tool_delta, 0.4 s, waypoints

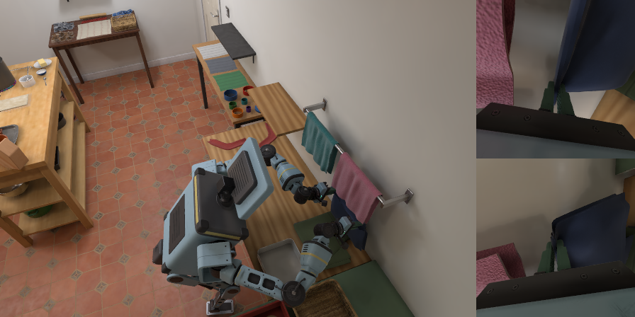R 521 1312 764, 91 30 31, -28 96 -10, 7. L 452 1315 972, 90 29 32, -28 96 -10, 8. Base. Camera 2349, -3 73 68, 100 4 0

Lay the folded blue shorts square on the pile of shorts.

R501517509501501500493 L499517509501500500497 B500500500
